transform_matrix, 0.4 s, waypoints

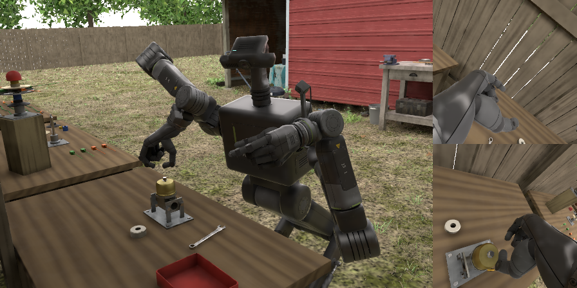R 444 -63 1004, 1 0 -100, 58 -81 0, 10, tips 17 29 107, 18 64 108, 6 44 74, -10 40 66, -22 39 60. L 447 243 1122, 54 -80 -27, -84 -55 -5, 41, tips 15 -8 125, 15 -85 126, 6 -44 74, -10 -40 66, -21 -39 59. Base. Camera 1068 800 1378, -68 -68 -28, -70 71 -4
right matrix: 0.811 0.585 0.006 0.444 0.585 -0.811 0.004 -0.063 0.007 0.000 -1.000 1.004; gripper: 0.010; thumb: 0.017 0.029 0.107; index: 0.018 0.064 0.108; middle: 0.006 0.044 0.074; ring: -0.010 0.040 0.066; little: -0.022 0.039 0.060
left matrix: 0.107 -0.836 0.538 0.447 -0.250 -0.546 -0.800 0.243 0.962 -0.049 -0.267 1.122; gripper: 0.041; thumb: 0.015 -0.008 0.125; index: 0.015 -0.085 0.126; middle: 0.006 -0.044 0.074; ring: -0.010 -0.040 0.066; little: -0.021 -0.039 0.059
base: 0.000 0.000 0.000

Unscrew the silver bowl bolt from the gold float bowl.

right matrix: 0.891 0.453 0.002 0.440 0.453 -0.891 -0.001 -0.046 0.001 0.002 -1.000 0.996; gripper: 0.008; thumb: 0.018 0.030 0.106; index: 0.018 0.063 0.107; little: -0.021 0.039 0.060
left matrix: 0.107 -0.837 0.537 0.447 -0.251 -0.545 -0.800 0.243 0.962 -0.050 -0.269 1.123; thumb: 0.015 -0.009 0.125; ring: -0.010 -0.040 0.065
